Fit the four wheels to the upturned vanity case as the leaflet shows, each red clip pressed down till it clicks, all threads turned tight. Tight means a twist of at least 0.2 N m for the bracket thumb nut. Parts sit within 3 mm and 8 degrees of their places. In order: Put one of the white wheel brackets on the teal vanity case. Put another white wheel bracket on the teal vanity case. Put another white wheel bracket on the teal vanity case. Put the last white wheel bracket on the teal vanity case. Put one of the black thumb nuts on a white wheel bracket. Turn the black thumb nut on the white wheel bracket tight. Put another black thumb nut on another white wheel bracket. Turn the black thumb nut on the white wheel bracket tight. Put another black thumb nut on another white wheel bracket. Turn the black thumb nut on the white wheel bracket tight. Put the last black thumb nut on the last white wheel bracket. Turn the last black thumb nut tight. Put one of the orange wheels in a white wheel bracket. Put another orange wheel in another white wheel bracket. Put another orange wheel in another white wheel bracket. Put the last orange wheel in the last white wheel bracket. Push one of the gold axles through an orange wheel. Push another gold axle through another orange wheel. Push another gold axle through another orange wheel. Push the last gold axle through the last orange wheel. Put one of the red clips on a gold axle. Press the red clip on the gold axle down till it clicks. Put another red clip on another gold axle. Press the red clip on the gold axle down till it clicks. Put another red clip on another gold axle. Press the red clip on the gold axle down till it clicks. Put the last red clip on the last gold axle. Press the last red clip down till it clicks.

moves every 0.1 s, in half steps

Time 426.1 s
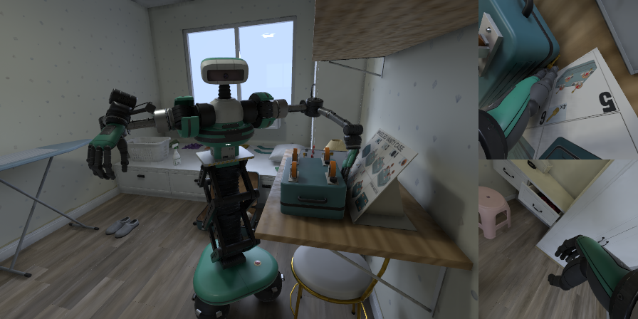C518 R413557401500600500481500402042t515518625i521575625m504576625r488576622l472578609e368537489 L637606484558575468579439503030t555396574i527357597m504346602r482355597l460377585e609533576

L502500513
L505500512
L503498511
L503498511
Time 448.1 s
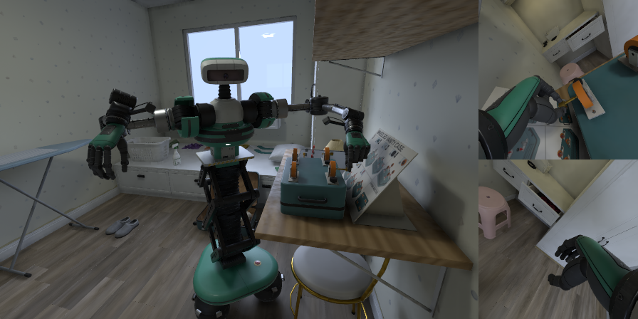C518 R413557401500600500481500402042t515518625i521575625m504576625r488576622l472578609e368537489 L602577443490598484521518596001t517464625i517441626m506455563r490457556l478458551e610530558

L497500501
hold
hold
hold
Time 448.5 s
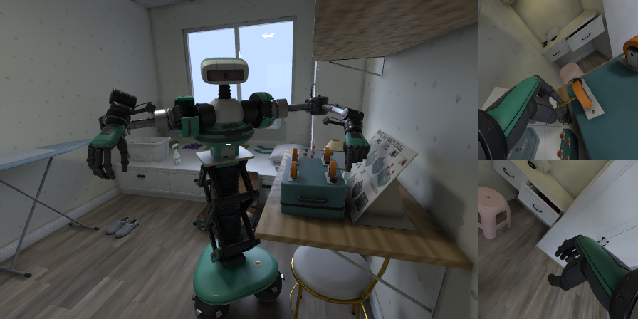C518 R413557401500600500481500402042t515518625i521575625m504576625r488576622l472578609e368537489 L602577443490598484521518596001t517464625i517441626m506455563r490457556l478458551e610530558

L497498501
L493500501
L490500501
L489500503
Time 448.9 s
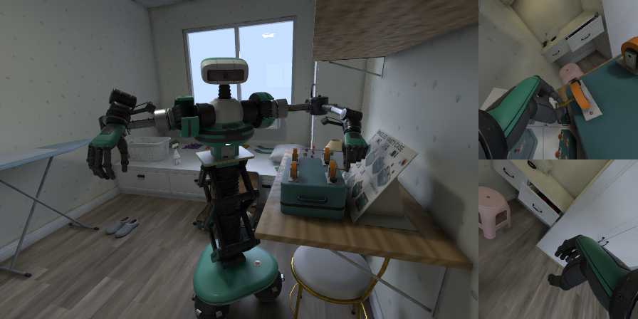C518 R413557401500600500481500402042t515518625i521575625m504576625r488576622l472578609e368537489 L600577443490598484521518596001t517464625i517441626m506455563r490457556l478458551e610530558

L489498503
L487498502
L489500503t502485494
L489500503
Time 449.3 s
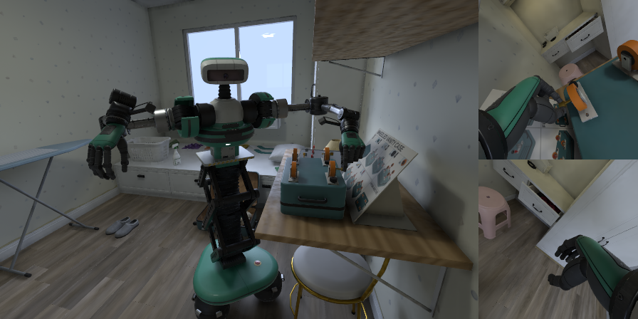C518 R413557401500600500481500402042t515518625i521575625m504576625r488576622l472578609e368537489 L598577444490598484521518596001t517464624i517441626m506455563r490457556l478458551e610530559

L487500502
L487500502
L488500505
L488500505
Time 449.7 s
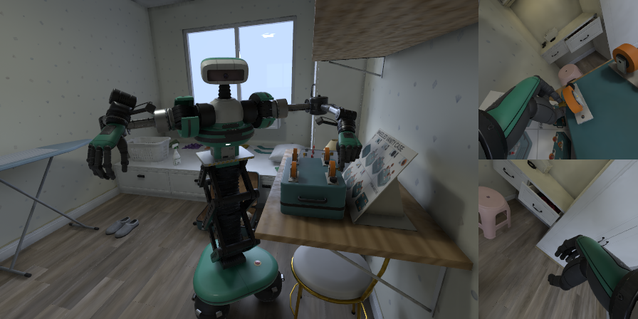C518 R413557401500600500481500402042t515518625i521575625m504576625r488576622l472578609e368537489 L595577444490598484522518596001t516464624i517441626m506455563r490457556l478458551e610530560

L489500503
L489500503
L492500502
L495500502
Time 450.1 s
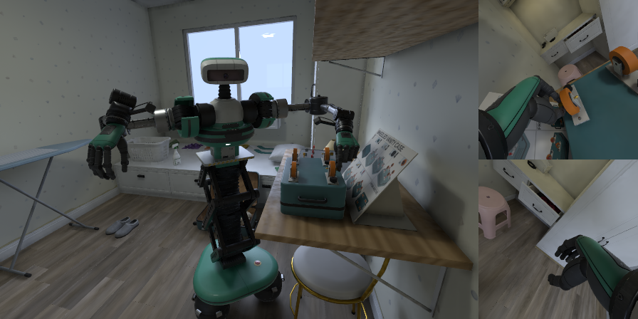C518 R413557401500600500481500402042t515518625i521575625m504576625r488576622l472578609e368537489 L593577445490598484521518596001t516464624i517441626m506455563r490457556l478458551e610530560

L497500501
hold
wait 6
Lt502492498i501509497
Lt500499500i500501500
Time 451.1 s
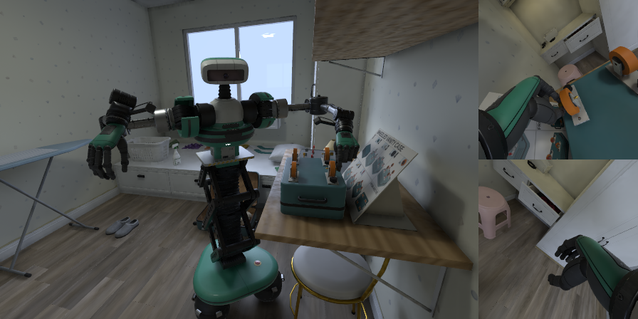C518 R413557401500600500481500402042t515518625i521575625m504576625r488576622l472578609e368537489 L593577445490598484521518596001t516464624i516440626m506455563r490457556l478458551e610530560

Lt500501500i500499500
Lt500501500i500499500
Lt500502500i500498500
Lt501502500i500498500
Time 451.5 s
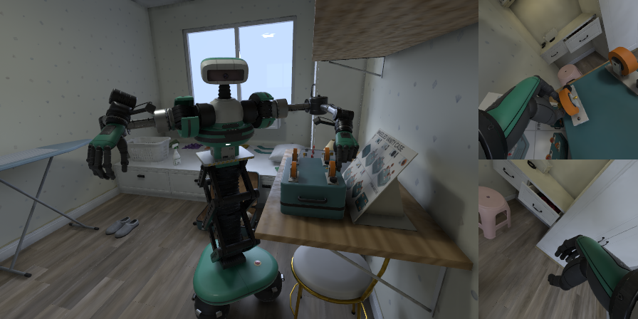C518 R413557401500600500481500402042t515518625i521575625m504576625r488576622l472578609e368537489 L593577445490598484522518596004t515466624i516438627m506455563r490457556l478458551e610530560

Lt500508500i499493499m500500502r500501502l500501501
Lt500506500i499495499m500501507r500500504l501502505
Li499497499m500500505r500501504l500502504
Lm500500503r500503504l501502504
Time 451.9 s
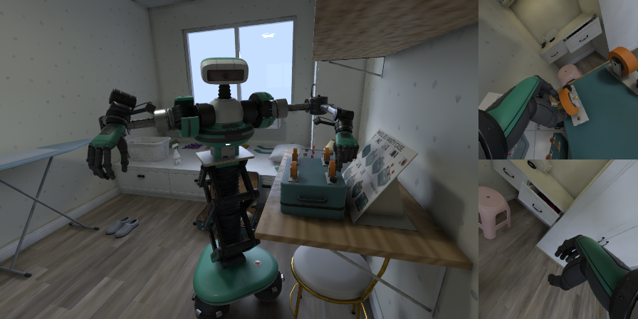C518 R413557401500600500481500402042t515518625i521575625m504576625r488576622l472578609e368537489 L593577445490598484522518596013t515472624i515433626m506456568r490458560l478460554e610530560

L505492498i500501500m500502504r500503504l501502503
L518476496m500502504l501501503
L518458496r500500502
L502444501m500499502r500500502
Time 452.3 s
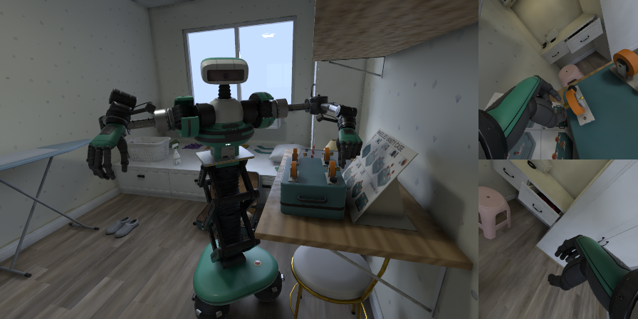C518 R413557401500600500481500402042t515518625i521575625m504576625r488576622l472578609e368537489 L596572444490598484521518596012t515472624i515433626m507458572r490460564l479462558e610529560

L480438507l500500501
L462440516r500500502
L456450517m500499502r500499501l500499501
L462466516
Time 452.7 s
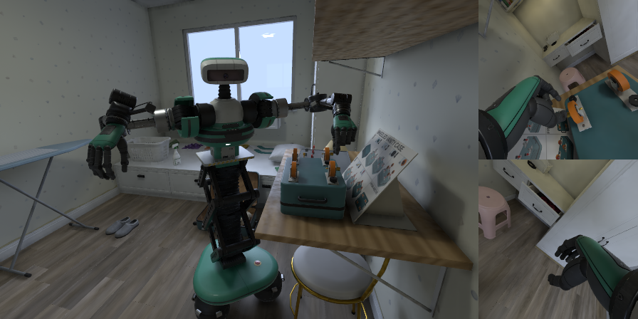C518 R413557401500600500481500402042t515518625i521575625m504576625r488576622l472578609e368537489 L589560447490598484521518596012t515473624i515433626m507457573r490460566l478461559e610526561

L474484511
L489494503
hold
hold
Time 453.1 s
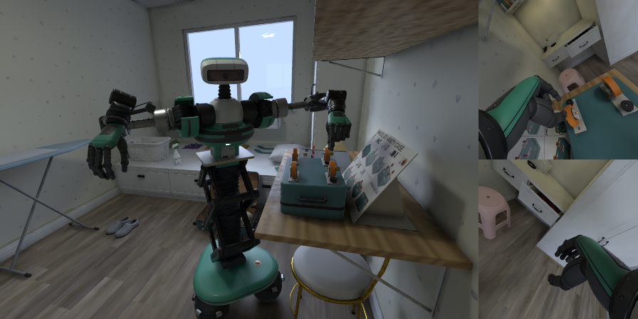C518 R413557401500600500481500402042t515518625i521575625m504576625r488576622l472578609e368537489 L586558448490598484521518596013t515473624i515433626m507456575r490460566l478461559e610526562

hold
B498500504
B490498516
B478496533
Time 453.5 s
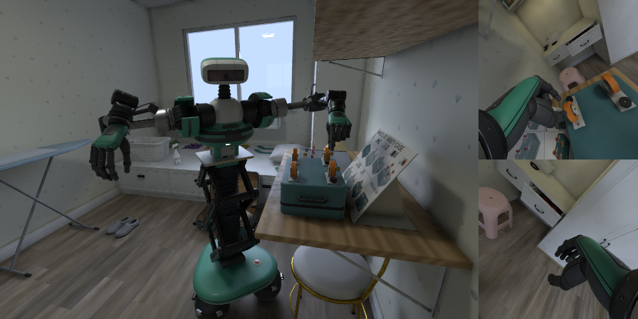C518 R417557400500600500484500401042t515518625i521575625m504576625r488576622l472578609e368537488 L588559453490598484518517597013t515472624i515433626m507456575r490460566l478461559e609526566

L498496508498500499500 B468494549
B462493558
L494494511 B461492561
B464492557
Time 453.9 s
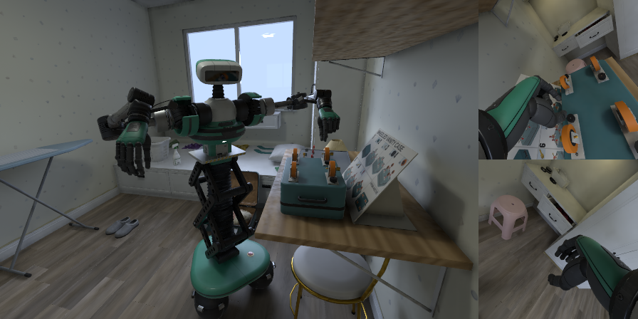C518 R430556405500600500499500400042t515518625i521575625m504576625r488576622l472578609e370537483 L592558483493598482504518598013t515473624i515433626m507456575r490460566l478461559e594526599

B471494546
B482496530
hold
hold
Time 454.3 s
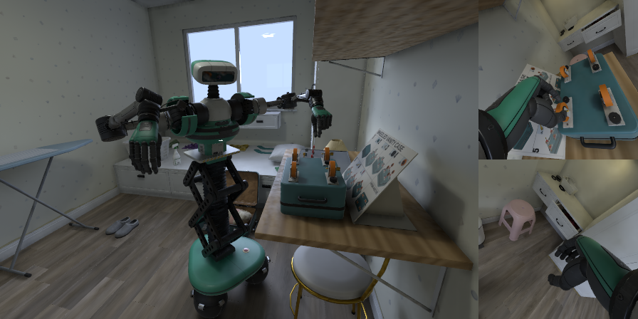C518 R438556407500600500508500400042t515518625i521575625m504576625r488576622l472578609e371537479 L591557501495598481494519598013t515473624i515433626m507456575r490460566l478461559e583526617

hold
hold
hold
hold
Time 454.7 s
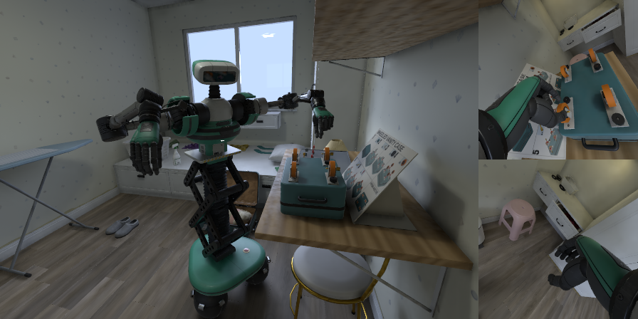C518 R439556407500600500508500400042t515518625i521575625m504576625r488576622l472578609e371537479 L592558500495598482494518598013t515473624i515433626m507456575r490460566l478461559e584526616

hold
hold
L502502501
L500510521501504498500t500502500i500499499
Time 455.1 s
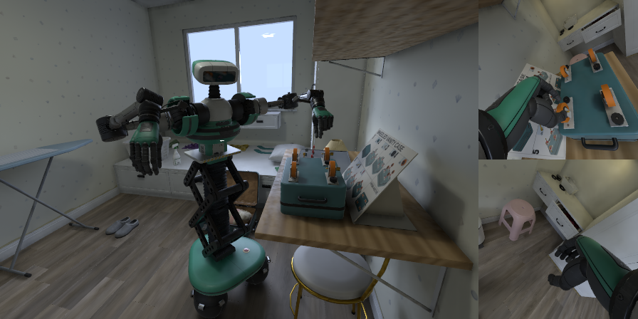C518 R439557407500600500508500400042t515518625i521575625m504576625r488576622l472578609e371537479 L592558500495598482495518598013t515473624i515433626m507456575r490460566l478461559e584526616

L498522545500508496500
L498530563499518493500
L499536572501528489500
L500538575502532488500
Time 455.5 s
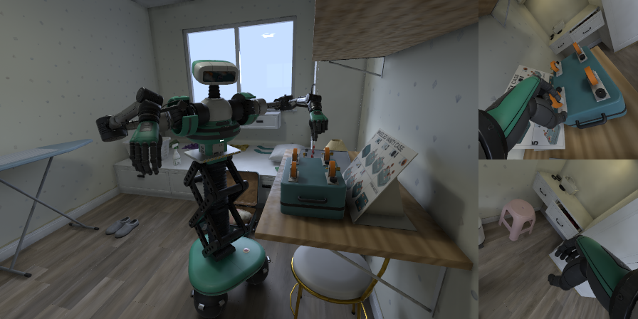C518 R439557407500600500508500400042t515518625i521575625m504576625r488576622l472578609e371537479 L592564512498598482508518598015t515474624i516433625m507456575r490460566l478461559e580530627

L499538572502532488500
L497538572503534486500
L498538574503534486500
L497538576502534488500
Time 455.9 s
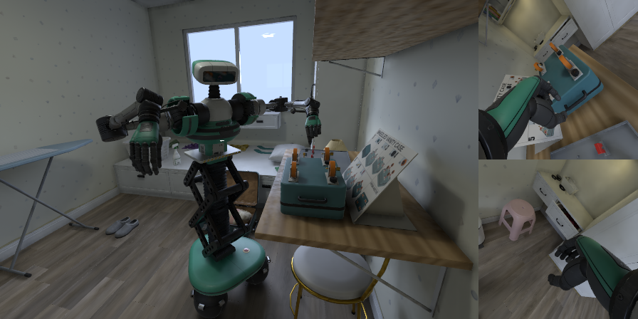C518 R439557407500600500508500400042t515518625i521575625m504576625r488576622l472578609e371537479 L592574530505598483536514592015t515474624i516433625m507456575r490460566l478461559e574533638

L498538574502534488500
L499538572501534485500
L499538572503534486500
L498538574502532488500e470510534
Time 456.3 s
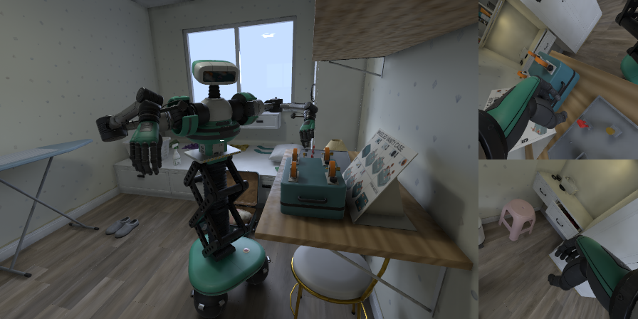C518 R439557407500600500508500400042t515518625i521575625m504576625r488576622l472578609e371537479 L592582547511598482559508580015t515474624i516433625m507456575r490460566l478461559e566534646

L500538575502532488500e468512533
L498538574502532488500e468510530
L500536571502528488500e468508526
L501530557502518492500
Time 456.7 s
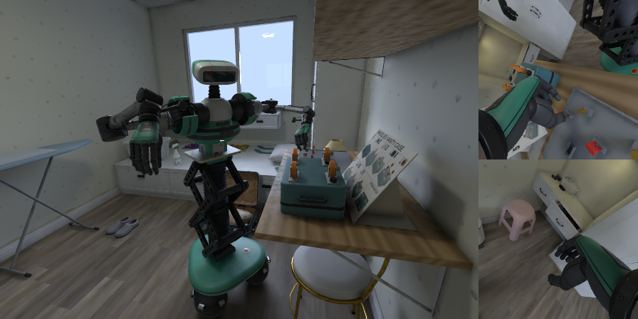C518 R439557407500600500508500400042t515518625i521575625m504576625r488576622l472578609e371537479 L592590562516597480575501566015t515474624i516433625m507456575r490460566l478461559e558536653

L499522543502510496500
L499510522
hold
L500500500
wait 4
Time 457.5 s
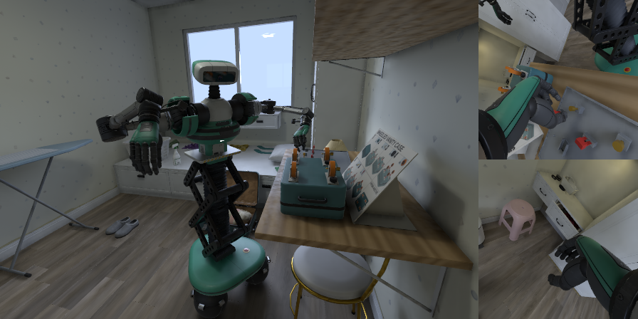C518 R439557407500600500508500400042t515518625i521575625m504576625r488576622l472578609e371537479 L592592566516597480577500564015t515474624i516433625m507456575r490460566l478461559e555537655

L506514494
L508528489
L508542489
L504550493
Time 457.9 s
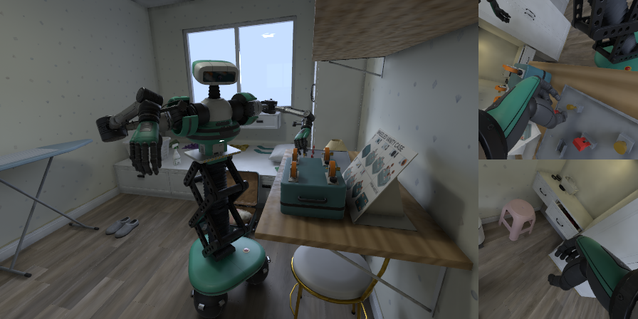C518 R439557407500600500508500400042t515518625i521575625m504576625r488576622l472578609e371537479 L593598565516597480577500564015t515474624i516433625m507456575r490460566l478461559e558536654

L502544496
L501530498
L501514498
hold
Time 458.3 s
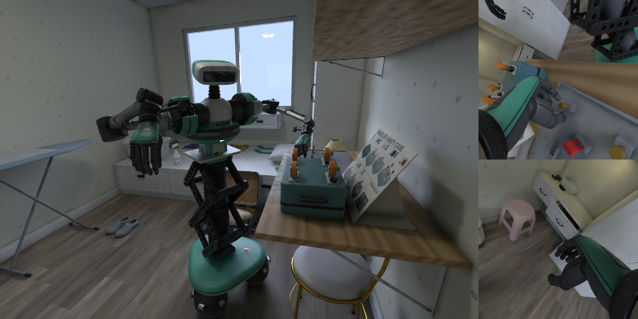C518 R439557407500600500508500400042t515518625i521575625m504576625r488576622l472578609e371537479 L593605564516597480577500564015t515474624i516433625m507456575r490460566l478461559e560536652

L500500500500498500500
Lt500497500
Lt500495500i500502500
hold
